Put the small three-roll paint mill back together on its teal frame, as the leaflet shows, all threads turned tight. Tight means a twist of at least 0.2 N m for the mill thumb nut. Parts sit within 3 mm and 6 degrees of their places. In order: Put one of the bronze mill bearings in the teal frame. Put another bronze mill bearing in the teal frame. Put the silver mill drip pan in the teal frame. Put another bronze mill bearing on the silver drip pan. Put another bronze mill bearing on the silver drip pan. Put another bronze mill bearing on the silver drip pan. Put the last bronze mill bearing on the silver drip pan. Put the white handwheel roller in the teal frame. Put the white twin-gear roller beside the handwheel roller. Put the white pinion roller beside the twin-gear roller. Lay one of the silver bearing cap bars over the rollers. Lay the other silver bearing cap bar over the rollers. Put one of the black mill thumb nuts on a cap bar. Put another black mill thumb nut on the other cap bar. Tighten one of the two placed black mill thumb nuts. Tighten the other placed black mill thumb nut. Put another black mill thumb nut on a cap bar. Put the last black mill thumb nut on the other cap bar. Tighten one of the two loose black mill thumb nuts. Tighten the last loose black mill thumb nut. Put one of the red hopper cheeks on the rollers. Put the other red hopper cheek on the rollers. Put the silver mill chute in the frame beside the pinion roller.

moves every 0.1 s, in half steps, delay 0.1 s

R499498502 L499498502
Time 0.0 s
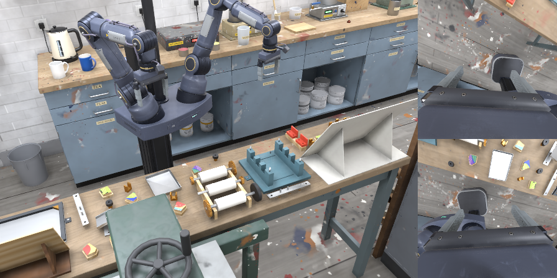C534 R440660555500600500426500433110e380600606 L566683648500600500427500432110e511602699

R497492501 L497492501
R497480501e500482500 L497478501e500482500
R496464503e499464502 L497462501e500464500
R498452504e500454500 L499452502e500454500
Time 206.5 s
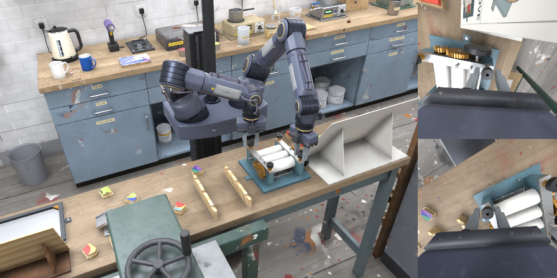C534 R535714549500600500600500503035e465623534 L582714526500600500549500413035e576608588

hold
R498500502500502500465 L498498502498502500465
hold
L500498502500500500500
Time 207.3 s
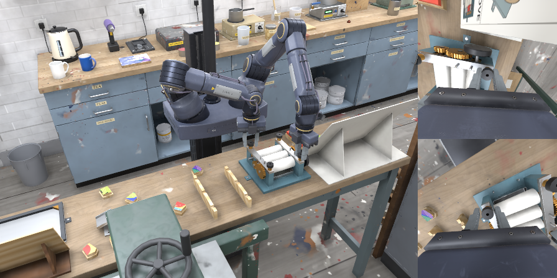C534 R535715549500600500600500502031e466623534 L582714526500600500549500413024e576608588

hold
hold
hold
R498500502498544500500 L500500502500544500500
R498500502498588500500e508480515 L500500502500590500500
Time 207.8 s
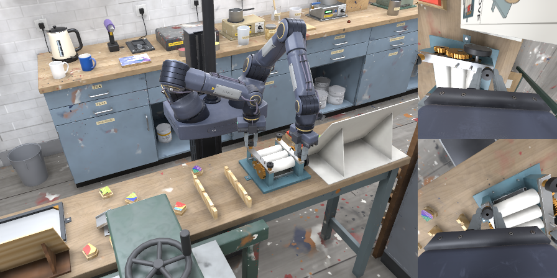C534 R535715549500600500600500500024e466623534 L582714526500600500547500412024e576608588

R498500502500608500500 L500500502500610500500
R498500502500612500500 L500500502500612500500
R498500502500614500500 L500500502500612500500e539514508
R498500502500614502500 L500500502500612500500
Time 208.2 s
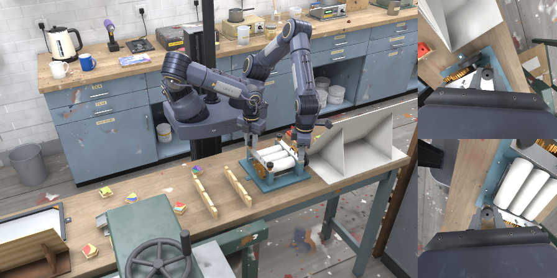C534 R535715549500600500571500430024e467618538 L582714526500600500472500404024e581610590

R498500502500612502500e513476520 L500500502500612500500
R498498502500612500500 L500500502500612500500
R498498502500610502500 L500498502500610500500
R498498502500610502500 L500498502500610500500
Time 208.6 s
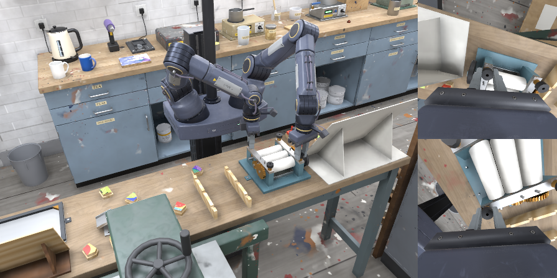C534 R535715549500600500499500400024e470613543 L582714526500600500411500454024e589613591

R498498502500612500500e515480522 L500498502500612500500
R498498502500604500500 L500498502500606500500
R498498502500566500500 L500498502500566500500
R498498502500530500500 L500498502500528500500
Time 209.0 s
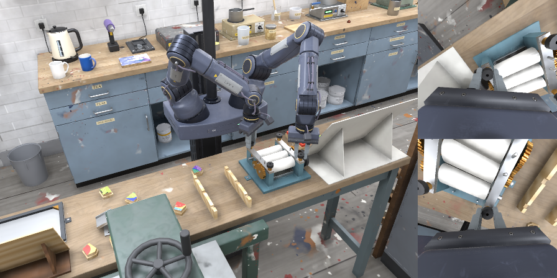C534 R535715549500600500432500427024e473608548 L582714526500600500404500526024e594615593

hold
hold
R498498502500526500500
R498498502500546500500
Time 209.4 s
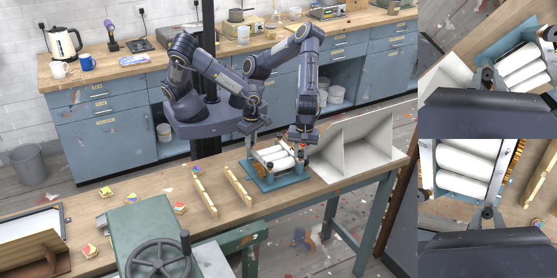C534 R535715549500600500428500431024e474607549 L582714526500600500405500531024e595616593

R498498502500538500500
hold
hold
R498498502500506500510 L500498502500502500511
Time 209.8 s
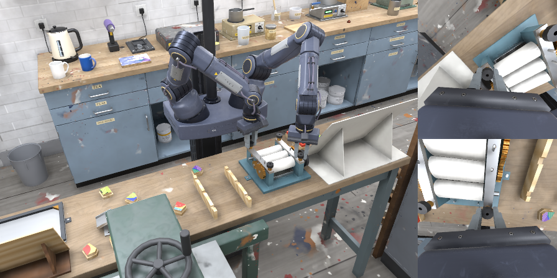C534 R535715549500600500416500446024e475606550 L582714526500600500405500531024e595616593

hold
hold
hold
hold
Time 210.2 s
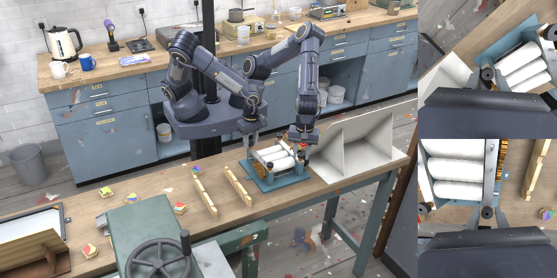C534 R535714549500600500415500448035e475606550 L582714526500600500405500532035e595616593

R500500502500500500500
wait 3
L499470504
L503442508500498500500
L514422528500490500500
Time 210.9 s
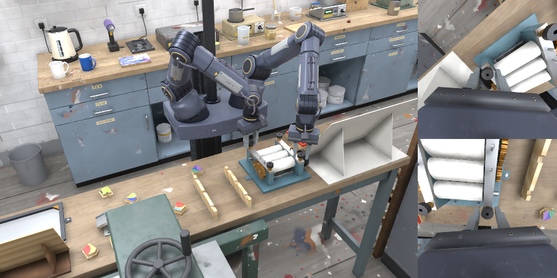C534 R535715549500600500415500448035e475606550 L582713526500600500405500532035e595615594

R500494502500500500485 L529424553500484500500e509458566
R503472505 L546442575500478500500
R515450508 L555462591500476500500
R545450523500502500500 L557482597502476500500
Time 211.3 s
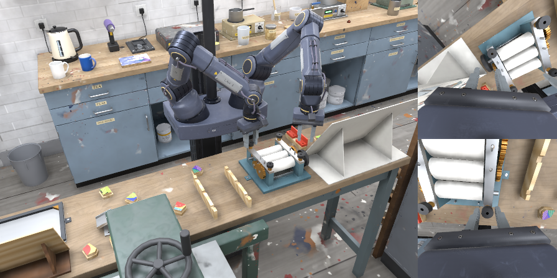C534 R536713549500600500415500448035e474605551 L588698536500600499402500522035e596606607

R577464538500506500500 L558490599502474500500
R598482547500506500500e577520509 L560496600502474500500
R602492549500508500500e585526510 L560494600500474500500
R598498549500508500500e587530517 L557494597500474500500
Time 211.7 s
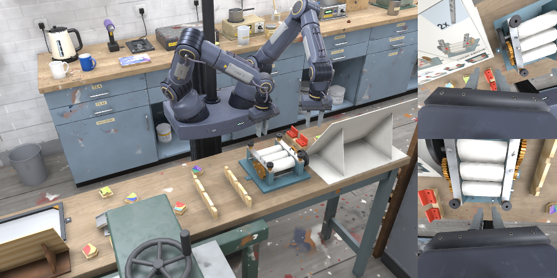C534 R550705556500600500413500451020e483605554 L601696556500600500400500503035e596599625

R600498549498508500500e590532523 L557494597500474500500
R602500549498508500500 L558494599502474498500
R600500547500508498500 L557494597502476498500
R596506546500508498500 L557494597500476500500
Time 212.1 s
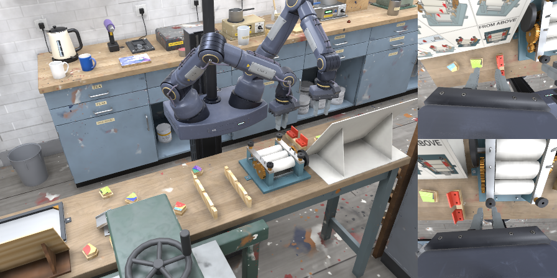C534 R571704566499600500410499456020e501612559 L613695577500600500401500485035e591594639

R596514546500508498500 L556496599500476500500
R589536543500506498500 L557498597500476500500
R576556535500506498500 L553502593502480500500
R545564521 L544508575500488500500
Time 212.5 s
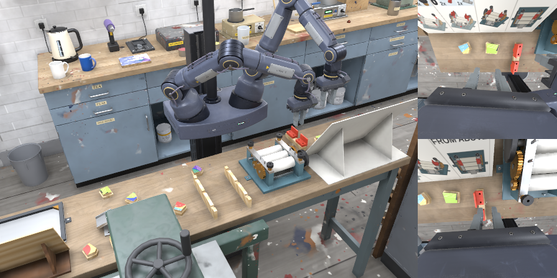C534 R592708575499600500408499461020e519623568 L625694597500600499405500468035e586591648

R521554509 L529514553500496498500
R504534503 L514510530
hold
hold
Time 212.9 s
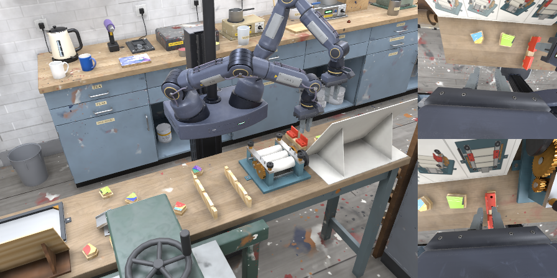C534 R598719578499600501407500462020e526632571 L633697609500600500407500463035e585591650

hold
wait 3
R496498499 L496498499
hold
hold
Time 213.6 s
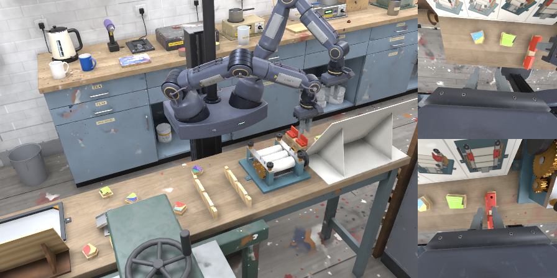C534 R598720578500600500407500462020e526631571 L633697609500600500407500463035e585591650

hold
R498516502
R500534502e509524495
R498544502e513530496
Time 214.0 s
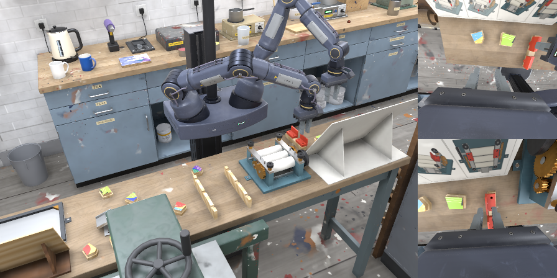C534 R598722578500600500407500462020e526632571 L633697609500600500407500463035e585591650

R498540502e511526496
R498530502
R498522502
hold
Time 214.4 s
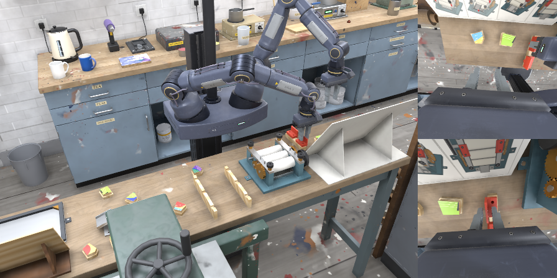C534 R598730578500600500407500462020e528637570 L633697608500600500407500463035e585591650

R498502500
R498498500
R498498502500500500480
hold
R498498502
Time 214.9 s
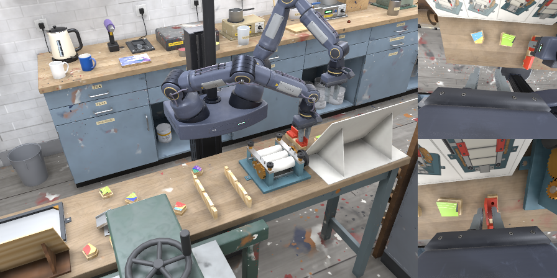C534 R598731578500600500407500462020e528638570 L633697609500600500407500463035e585591650

hold
hold
hold
hold
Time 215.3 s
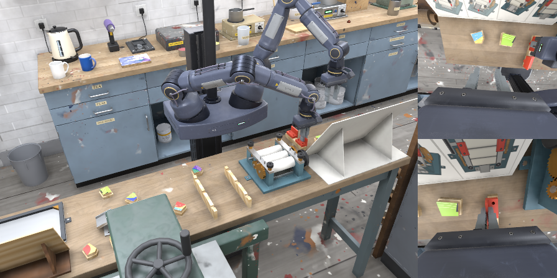C534 R598731578500600500407500462004e528638570 L633697609500600500407500463035e585591650

hold
R496472499
R496444499 L494500499500500500485
R489416492 L473510494
R478408483 L445522486
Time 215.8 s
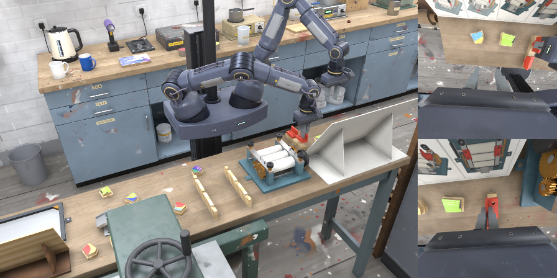C534 R598723578500600500407500462004e527635570 L632697608500600500407500463035e585591650

R462412466 L423532477
R448424452 L405540472
R434446438 L399544469
R429468431e436466454 L401544471
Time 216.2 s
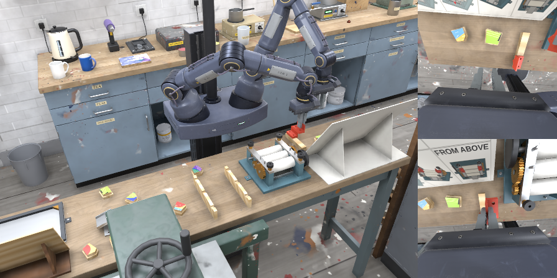C534 R590706570500600500407500462004e517623566 L615705603500600500407500463020e584591649

R426484427e436474452 L403546472
R422490424e434476456 L405550472
R422494426e435480462 L426546479
R422494424e434482466 L447540486
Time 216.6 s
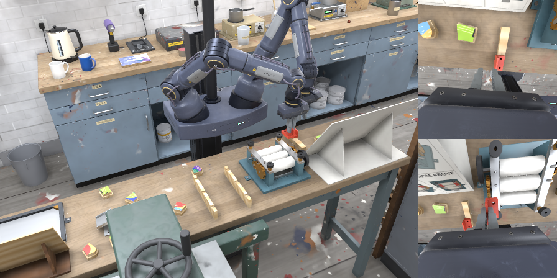C534 R575703554500600501407500462004e504616557 L596715597500600500407500463020e588592643

R420492424e434484468 L471524494
R420494424e436488470
R424498426e439492473
R428502429e445496476
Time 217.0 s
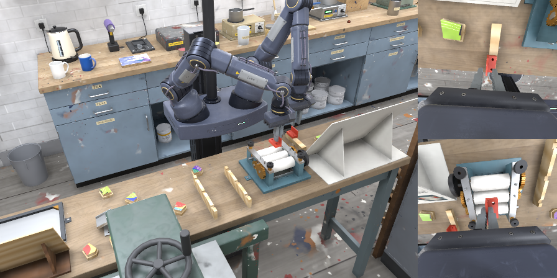C534 R559702538500600501407500462004e490612550 L592720596500600500407500463020e592594637

R441508445e458500482
R457514461e474504486
R478510483e489504490
R493504495
